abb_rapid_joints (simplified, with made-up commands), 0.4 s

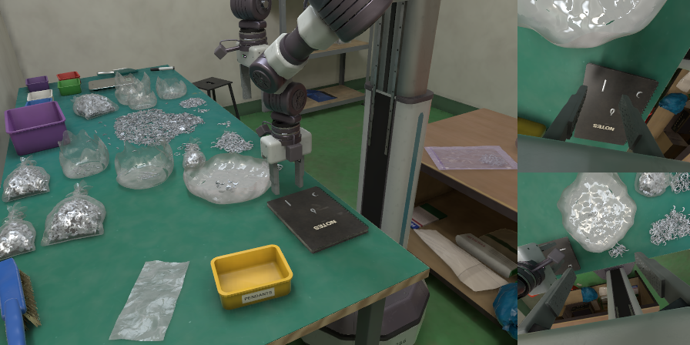R joints 98 0 -117 113 -62 -3 -159, 377 12 979, 0 0 -100, 0 -100 0, 104. L joints 72 30 -120 102 -54 -24 69, 386 180 808, 0 1 -100, -100 0 0, 54. Torso joints 855. Camera 781 885 1303, -36 -79 -49, -90 44 -5
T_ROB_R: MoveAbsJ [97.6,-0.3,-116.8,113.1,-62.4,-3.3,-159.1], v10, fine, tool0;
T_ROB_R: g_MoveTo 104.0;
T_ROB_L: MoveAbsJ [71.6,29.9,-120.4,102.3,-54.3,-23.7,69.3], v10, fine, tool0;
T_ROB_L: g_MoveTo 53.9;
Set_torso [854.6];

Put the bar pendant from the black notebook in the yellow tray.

T_ROB_L: MoveAbsJ [70.8,30.3,-120.4,101.4,-52.9,-23.8,67.7], v20, fine, tool0;
T_ROB_L: g_MoveTo 14.9;
